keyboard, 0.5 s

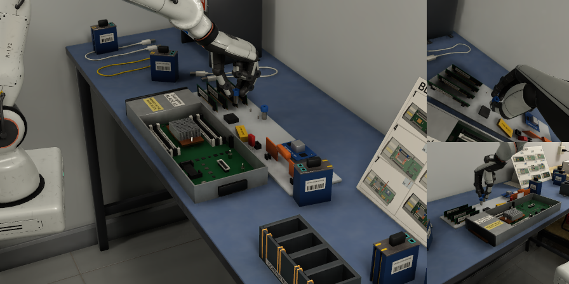R 40 826 1740, 4 100 3, 91 -5 42, 11, tips 21 52 176, 34 83 178, 9 84 178, -14 61 80, -31 60 72. Base. Camera 1805, -1 49 87, 100 2 0

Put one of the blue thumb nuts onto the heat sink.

> a72 r11 s90 x11 thumb 0 3 -2 index -1 -2 -1 middle 0 -2 0
